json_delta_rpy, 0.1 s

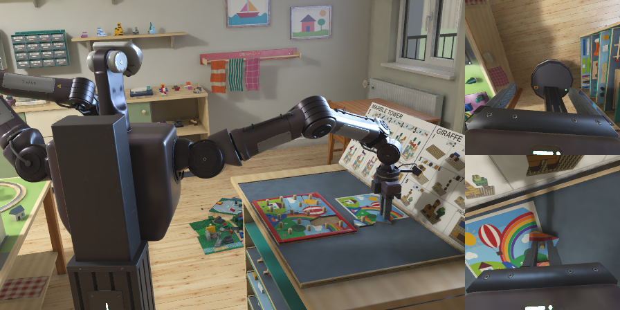R 277 -760 32, 0 0 -100, -100 -9 0, 19. L 283 138 205, 0 0 -100, 0 -100 0, 110. Base. Camera -983 -361 667, 95 6 -32, 5 -100 -4

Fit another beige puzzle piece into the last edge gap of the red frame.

{"right": {"position": {"x": -0.6, "y": -0.8, "z": -0.9}, "grip": 0.00}}
